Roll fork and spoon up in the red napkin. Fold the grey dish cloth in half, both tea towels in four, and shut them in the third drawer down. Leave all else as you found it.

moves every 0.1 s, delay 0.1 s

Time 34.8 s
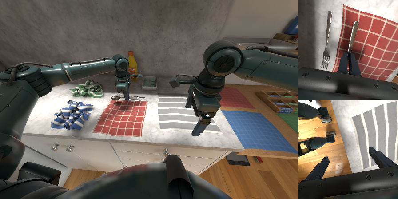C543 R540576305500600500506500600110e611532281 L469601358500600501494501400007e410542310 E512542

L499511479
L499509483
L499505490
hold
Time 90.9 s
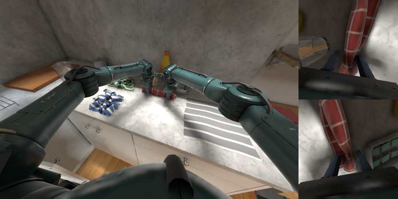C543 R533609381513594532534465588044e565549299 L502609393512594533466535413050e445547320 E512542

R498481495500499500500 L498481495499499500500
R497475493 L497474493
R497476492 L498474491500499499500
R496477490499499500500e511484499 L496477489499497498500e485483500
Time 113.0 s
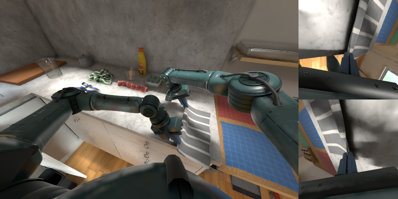C543 R554606350557580484425559529002e566539300 L533606297557580482575440471002e428564314 E512542

R490509504 L489509504499500498500
R493506503 L493506502
hold
hold
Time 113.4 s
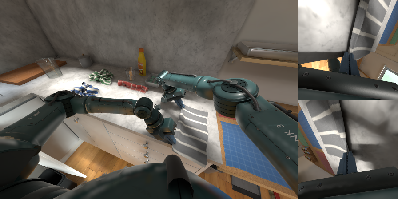C543 R550609351559579483426561529002e557544300 L530609298559579482574438472002e422566312 E512542

hold
R500499500500500499500
R500499500500500499518 L500500500500500500518
L500499500
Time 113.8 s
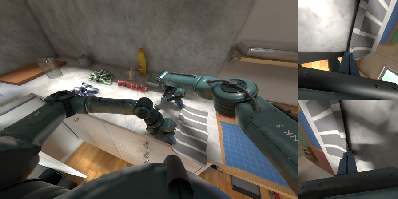C543 R550608351559579483427562529002e557544300 L530609298559579482574439472004e422566312 E512542

R499499501 L499498501
R498498501 L498497501
R497498501499500500500 L497497501
R497498500 L498498501
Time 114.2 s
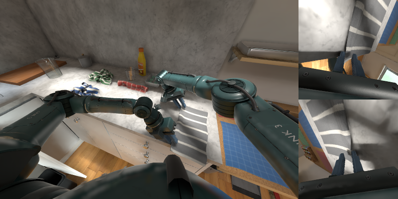C543 R550608351559579483427562528020e557544299 L529608298559579482574439472020e422566312 E512542

R498498500 L499498501
hold
hold
hold
R494490502501500503520 L495493502500500501520
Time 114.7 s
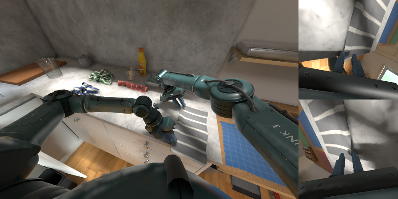C543 R549607351559578482427562528020e555544299 L529607299559579482574439472020e421565312 E512542

R488480504503500505500 L491486504500500502500
R487476505504500507500 L488482505501500503500
R490479503504501507500 L487483505501501504500
R495481501505504506500 L486483506502501504500
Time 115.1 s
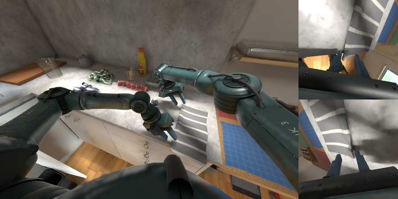C543 R545601353554583485423556530040e557540300 L526603300557580482575441471039e419562312 E512542

R497483499506508504500e510484500 L486484506503501504500
R497484498506511504500 L484484506504501504500
R498483498507511504500 L483484507505502504500
R498482497507511505500 L482484509505503505500e492480500
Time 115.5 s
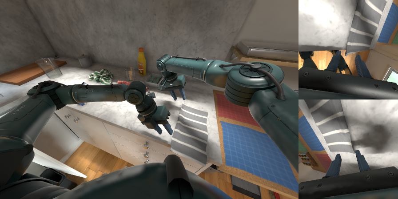C543 R543593353547587487423548542040e562533299 L519595302551584485578447468040e416556312 E512542

R498482496508512505500 L481483509506503506500e491481499
R499482495508513505500 L480482510506503506500e491483498
R499482495508513505500 L479482510506503506500e490483497
R499483493508513505500 L478482511506503506500
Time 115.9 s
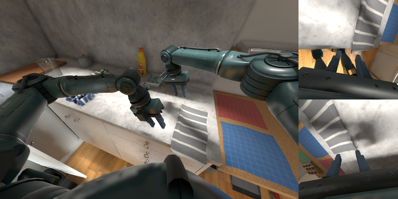C543 R543585351537592490430534562040e571526298 L510587307543590491581457459040e411547311 E512542

R500482492509513505500 L477481512507504506500
R501483491509514506500 L476482512507504506500
R502484490508514506500 L476482513507503506500
R503485489508514505500 L476483513506503506500
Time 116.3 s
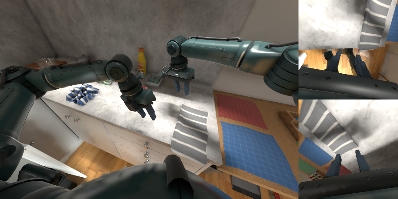C543 R543578348529596496440522577040e579522295 L501581311536593497581467452040e407542309 E512542

R504486488509513505500 L476483513506503506500
R506487487508513505500e524488486 L475483513506503506500
R508488486508513505500 L475485514507503506500
R509490485508513505500 L476486514507503506500
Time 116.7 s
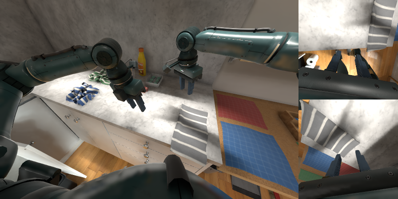C543 R545571342520598504458505590040e592516289 L489572317526596505581481445040e401536305 E512542

R510491484507512505500 L477486513506503505500
R512492483507512505500 L477487513505503505500
R512493483507511504500 L477489513505503505500
R513495483506510504500 L478490513506503505500
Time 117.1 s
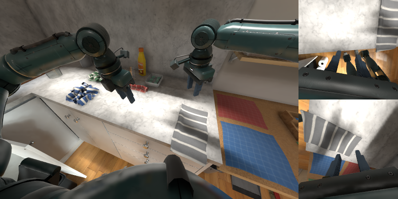C543 R549568336515598511473493596040e601514283 L480567322520597512580490441040e398535302 E512542

R514496483506510504500 L478491513505502505500
R515497483506510504500 L479491512505502505500e491494491
R516497483506509504500 L480492512505502504500
R517498482506509504500 L480493512505502504500
